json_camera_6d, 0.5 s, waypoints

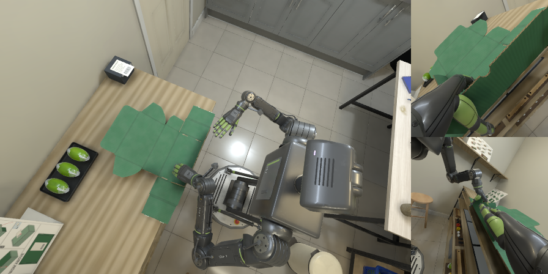R 122 -29 1074, -29 70 66, -61 39 -69, 29, tips 55 104 75, 26 141 100, 4 154 102, -18 145 97, -40 120 89. L -100 190 1010, -15 27 95, 80 60 -5, 96, tips 15 7 123, 21 -106 124, 4 -108 125, -13 -107 121, -28 -104 102. Base. Camera 1885, 9 -32 -94
{"right": {"position": [0.122, -0.029, 1.074], "rotation": [0.735, 0.600, -0.316, -0.614, 0.391, -0.685], "gripper": 0.029, "thumb": [0.055, 0.104, 0.075], "index": [0.026, 0.141, 0.100], "middle": [0.004, 0.154, 0.102], "ring": [-0.018, 0.145, 0.097], "little": [-0.040, 0.120, 0.089]}, "left": {"position": [-0.100, 0.190, 1.010], "rotation": [0.588, -0.748, 0.307, 0.795, 0.604, -0.052], "gripper": 0.096, "thumb": [0.015, 0.007, 0.123], "index": [0.021, -0.106, 0.124], "middle": [0.004, -0.108, 0.125], "ring": [-0.013, -0.107, 0.121], "little": [-0.028, -0.104, 0.102]}, "base": [0.000, 0.000, 0.000]}

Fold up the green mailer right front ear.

{"right": {"position": [0.117, 0.017, 1.124], "rotation": [0.663, 0.662, -0.350, -0.664, 0.304, -0.683], "gripper": 0.029, "thumb": [0.055, 0.104, 0.075], "index": [0.026, 0.144, 0.096], "middle": [0.004, 0.154, 0.102], "ring": [-0.017, 0.145, 0.098], "little": [-0.040, 0.123, 0.085]}, "left": {"position": [-0.099, 0.197, 1.022], "rotation": [0.594, -0.746, 0.302, 0.799, 0.590, -0.116], "gripper": 0.096, "thumb": [0.016, 0.007, 0.123], "index": [0.021, -0.107, 0.124], "middle": [0.005, -0.106, 0.127], "ring": [-0.013, -0.107, 0.121], "little": [-0.028, -0.105, 0.102]}, "base": [0.000, 0.000, 0.000]}
